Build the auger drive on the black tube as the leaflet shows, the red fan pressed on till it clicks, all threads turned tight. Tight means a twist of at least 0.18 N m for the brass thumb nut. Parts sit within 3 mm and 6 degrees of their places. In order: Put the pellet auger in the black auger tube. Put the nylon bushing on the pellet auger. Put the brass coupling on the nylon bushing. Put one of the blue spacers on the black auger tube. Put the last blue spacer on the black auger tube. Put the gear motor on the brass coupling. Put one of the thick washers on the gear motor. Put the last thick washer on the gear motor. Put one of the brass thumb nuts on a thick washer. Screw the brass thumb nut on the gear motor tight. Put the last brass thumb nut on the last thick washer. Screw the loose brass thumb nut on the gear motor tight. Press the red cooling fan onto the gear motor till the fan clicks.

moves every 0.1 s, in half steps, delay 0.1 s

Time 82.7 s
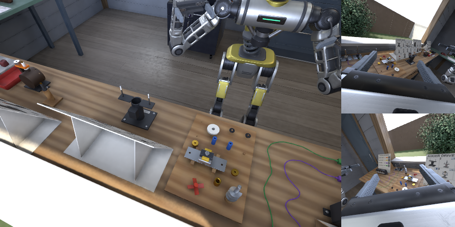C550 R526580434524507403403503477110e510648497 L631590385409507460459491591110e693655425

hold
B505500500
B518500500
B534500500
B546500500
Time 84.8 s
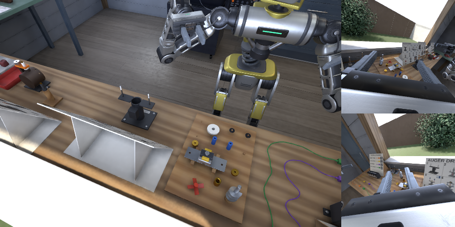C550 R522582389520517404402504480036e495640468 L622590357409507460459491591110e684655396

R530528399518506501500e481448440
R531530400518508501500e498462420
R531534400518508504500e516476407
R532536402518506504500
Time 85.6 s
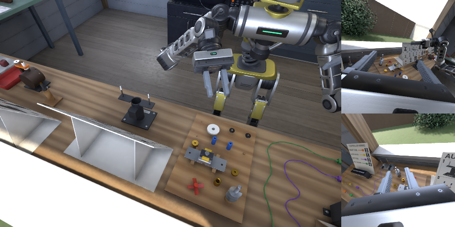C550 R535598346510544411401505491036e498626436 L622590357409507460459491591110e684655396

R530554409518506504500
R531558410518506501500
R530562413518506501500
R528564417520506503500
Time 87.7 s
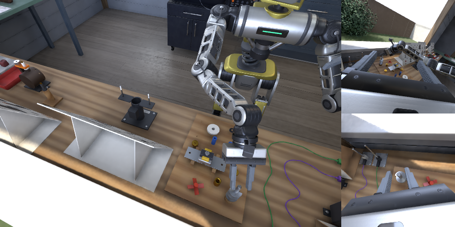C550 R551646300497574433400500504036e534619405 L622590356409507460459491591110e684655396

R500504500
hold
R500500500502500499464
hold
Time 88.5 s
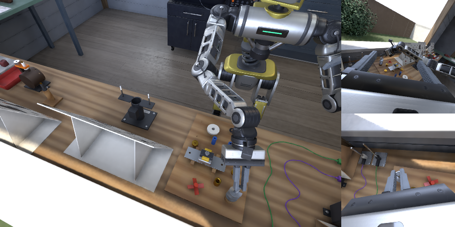C550 R551647300498575433400500504011e534620405 L622590356409507460459491591110e684655396

R500456500
R498442501498502501500
R495426506
R488408514
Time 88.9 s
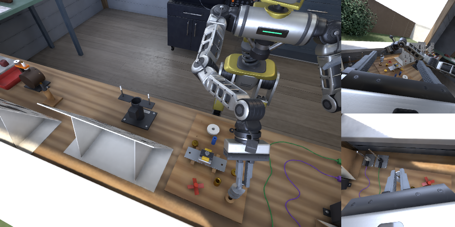C550 R551637300497574433400500504011e533616404 L622590356409507460459491591110e684655396

R476400525500502500500
R464404536
R457414546500502500500
R447426556500502500500
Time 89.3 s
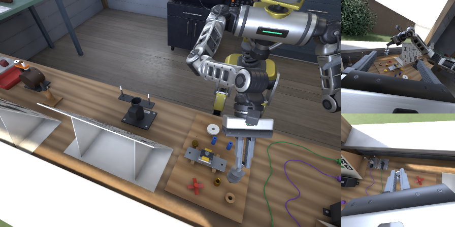C550 R545616306496574433400500506011e528607404 L622590356409507460459491591110e684655396

R439436562500502500500e447494526
R435446567500502500500
R432456570500504500500
R428464575
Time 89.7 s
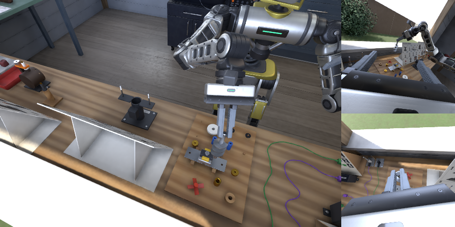C550 R532602320495574433400500507011e516605410 L622590356409507460459491591110e684655396

R427470576
R427474576500502500500
R426480579
R426486579500502500500
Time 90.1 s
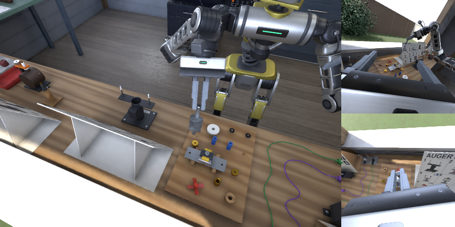C550 R516596337494574433400500509011e503606421 L622590356409507460460491591110e684655396

R424488578
R425492580502502499500e459508562
R425496580502504499500e463512567
R425500580e464510573
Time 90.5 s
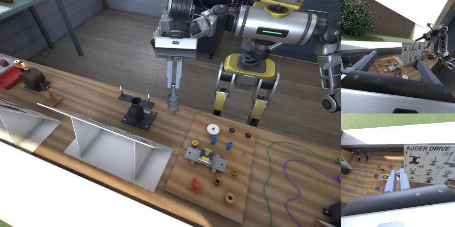C550 R500593355493574433401500511011e492607435 L622590357409507460460491591110e684655396

R425504580500502500500
R426508579
R427512576500502500500
R425516577
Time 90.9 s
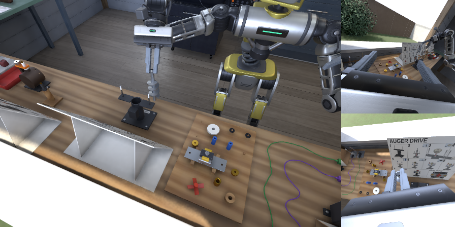C550 R483595373492574433401501512011e485609453 L622590357409507460460491591110e684655396

R433522571501502502500
R447526559501504502500
R456528548
R462534540e504506556
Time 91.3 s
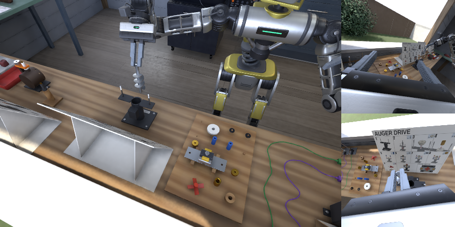C550 R470600387491574433401500514011e482609474 L622590357409507460460491591110e684655396

R471544531e510542527
R475556526500502500500e515566511
R481556521e515554511
R491546512e512534513
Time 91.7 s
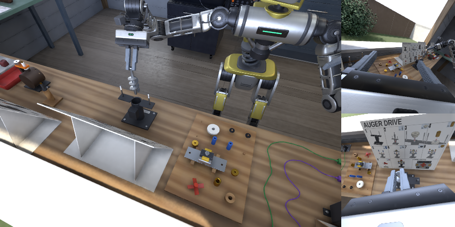C550 R463611394490574433401500515011e485616482 L622590356409507460459491591110e684655396

R500530503
hold
R500502500
hold
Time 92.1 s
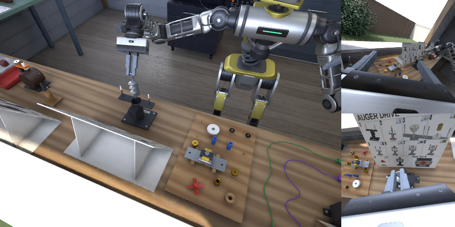C550 R463616395490574434401500515011e487622483 L622590356409507460459491591110e684655397

hold
R500508497
R501516494
R499518496
R500516500
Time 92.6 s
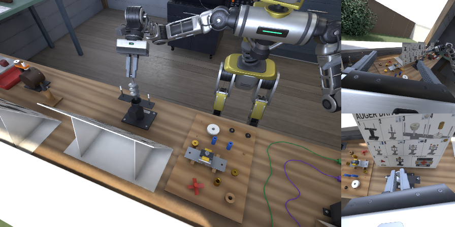C550 R463618394490574434401500515011e487623483 L622590356409507460459491591110e684655397

R500516500
R500520500
R500534500
R500550500
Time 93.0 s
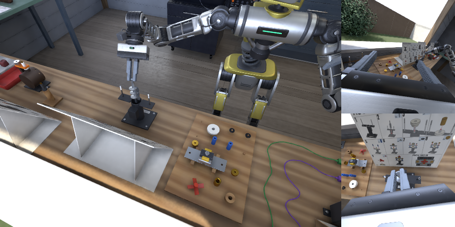C550 R463623394490574433401500515011e488626484 L622590356409507460459491591110e684655397

R500558500
R501560502
R501560502
R500558500
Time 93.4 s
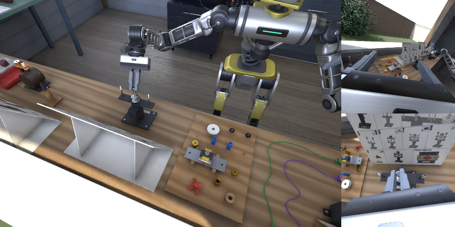C550 R463636394490574433401500515011e492634486 L622590356409507460459491591110e684655397

R500548500
R500536500
R501524502
R500514500
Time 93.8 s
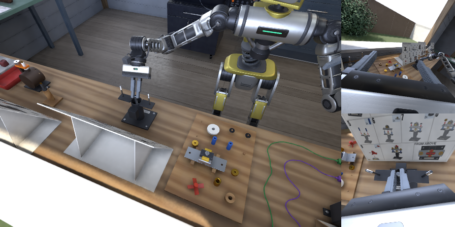C550 R463646394490574433401500515011e496639487 L622590356409507460459491591110e684655397

R500506500
hold
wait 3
R500500500500500500517
hold
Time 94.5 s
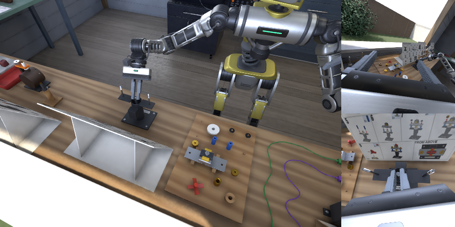C550 R463648394490574434401500515011e497640488 L622590356409507460459491591110e684655397

hold
hold
R500498500
R500484500
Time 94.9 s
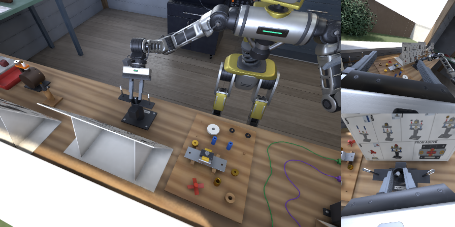C550 R463647394490574433401500515028e497640488 L622590357409507460459491591110e684655397

R504470502500500500540
R522462513503500500540
R545460527503500500540e502500509
R569476536504498499514e515516517
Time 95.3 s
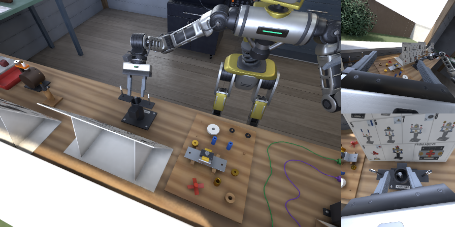C550 R465642395490575434401500515061e495638488 L622590356409507460459491591110e684655397

R588496539
R600508531506498498500
R603516519506498498500
R604522506506496498500
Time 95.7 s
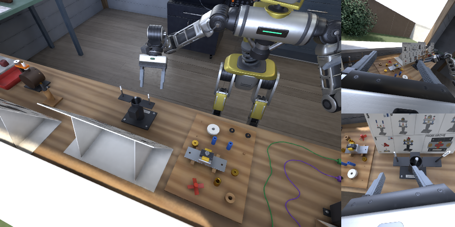C550 R483639403491576436401500514075e500642493 L622590357409507460459491591110e684655396

R602526494506496498500
R599526479506498498500
R595526467504498499500e483496460
R591530458504498499500e485502439
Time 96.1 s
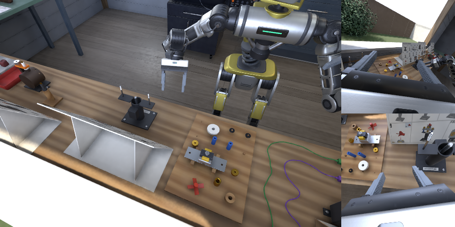C550 R505644401492579440401500512075e501644492 L622590357409507460459491591110e684655396

R587532449506496498500e492510419
R582532442e509522407
R577534436503498498500e516522407
R573538434506498498500e521516407
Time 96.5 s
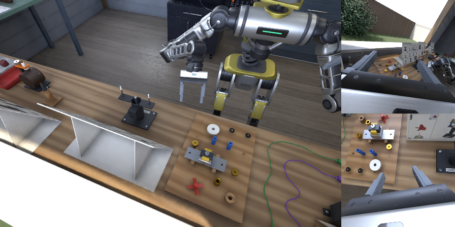C550 R524651391493582442401499511075e499646475 L622590357409507460459491591110e684655396

R570540433506496498500e532518415
R571544438504496499500e530512426
R565546447504498499500e531512438
R547538463e528512460
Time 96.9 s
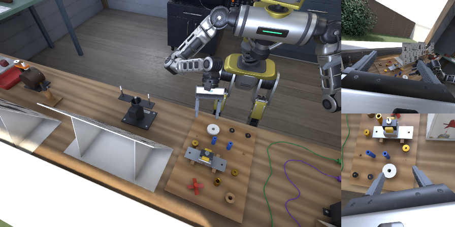C550 R540660376495584446400500509075e505649456 L622590356409507460459491591110e684655396

R532526479502498499500e515504479
R517514493e501498492
hold
hold
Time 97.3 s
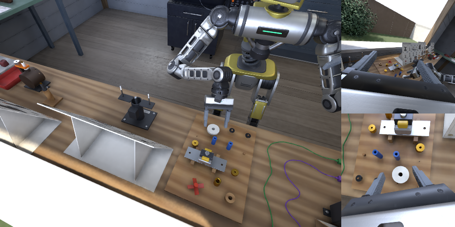C550 R548666371495585447400500508075e509651450 L622590357409507460459491591110e684655396

hold
R497516500
R492530499499500498500
R494532499
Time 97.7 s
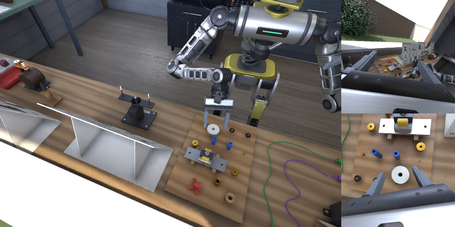C550 R548669371496585447400500508075e508651451 L622590356409507460459491591110e684655396

R498526501
R500516500
hold
R500500500
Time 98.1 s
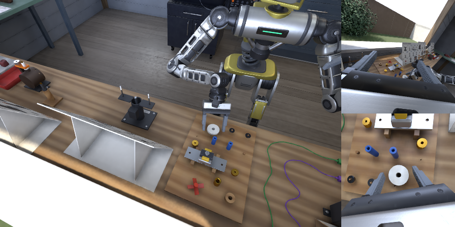C550 R547673371496585447400500508075e508652454 L622590357409507460459491591110e684655396

R500500500500500500460
R500500500500500500460
R500500500500500500460
R500500500500500500490
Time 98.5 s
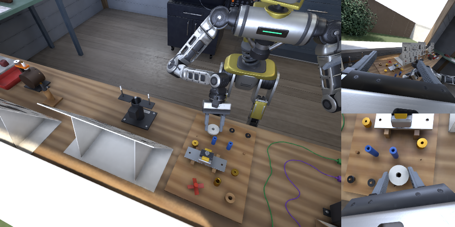C550 R547673371496585447400500508052e508652454 L622590357409507460459491591110e684655396

R500496500500500500490
R500484500500500500490
R499466498500502500500
R496442501500506500500e489478468
R490418503500510500500e470450455
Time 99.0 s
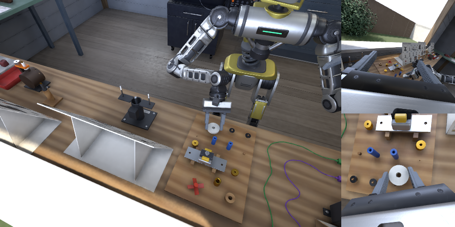C550 R547670371496585447400500509052e508651453 L622590357409507460459491591110e684655396

R473408507501514502500e452424458
R458406511502516499500e444410471
R443412514502516499500e448418493
R431420518500514500500e452426516
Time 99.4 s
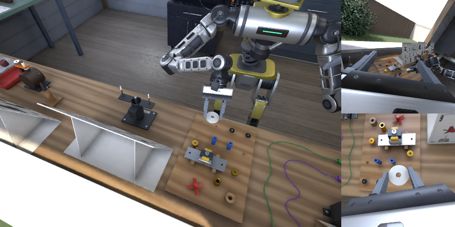C550 R541651372491585448402500518052e499636445 L622590356409507460459491591110e684655396

R421432521500514500500e452432536
R411442524500516500500
R403452524500516500500
R402460525500516500500
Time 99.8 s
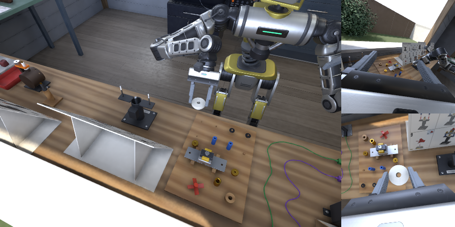C550 R524635377485585449405501530052e489622452 L622590357409507460459491591110e684655396

R400468526501516502500
R399472527501516502500
R396476527500516500500
R396482527500516500500
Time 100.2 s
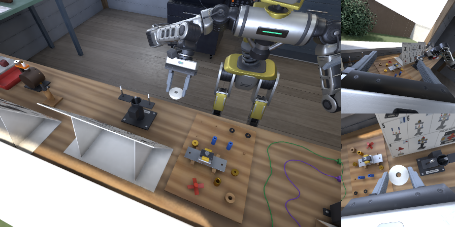C550 R502627383479585452409500541052e484614466 L622590356409507460459491591110e684655396

R396488527500514503500
R394492528500514503500
R395498530500516500500
R401508528500516500500
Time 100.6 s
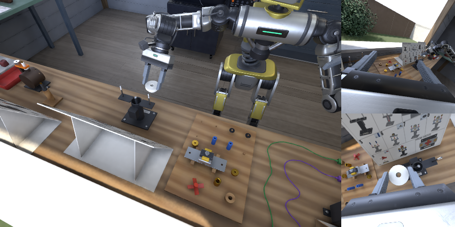C550 R479624389473585455414500551052e482606480 L622590357409507460459491591110e684655396

R429538518500512500500
R460566510500508500500
R484564505
R497544502
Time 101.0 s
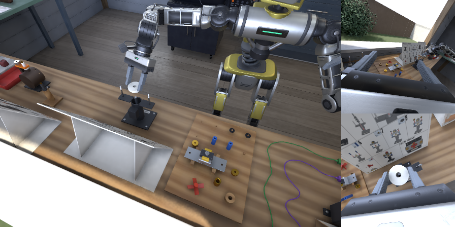C550 R462632394469585457419500559052e483600488 L622590357409507460459491591110e684655396

R500522500
hold
hold
hold
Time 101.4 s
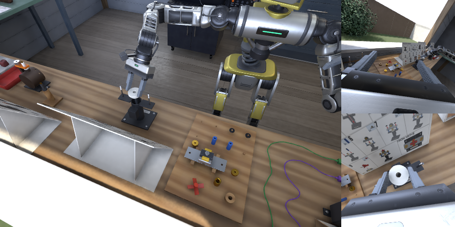C550 R462639394469585457419500559052e483599489 L622590357409507460459491591110e684655396

R501504502
R501512502498500501500
R500516500
R500516500
R500520500
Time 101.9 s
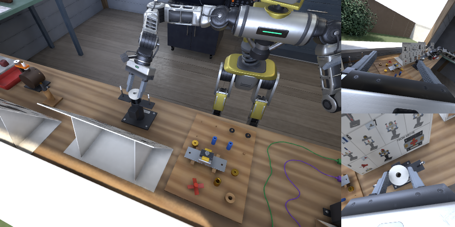C550 R462641394468584457419500559052e484599490 L622590357409507460459491591110e684655396

R500524500
R500526500
R500524500
R500520500
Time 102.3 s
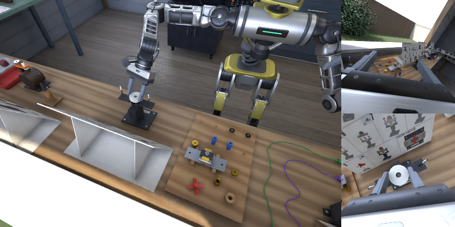C550 R462646394468585457419500559052e484599490 L622590357409507460459491591110e684655396

R500514500
R500508500
hold
hold
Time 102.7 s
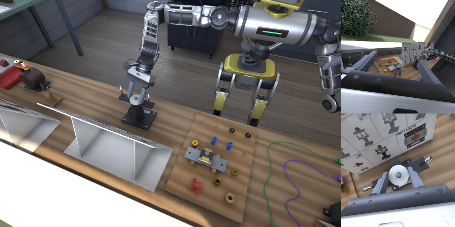C550 R462649394469585457419500559052e484599490 L622590357409507460459491591110e684655396

R500500500500500500514
hold
hold
hold
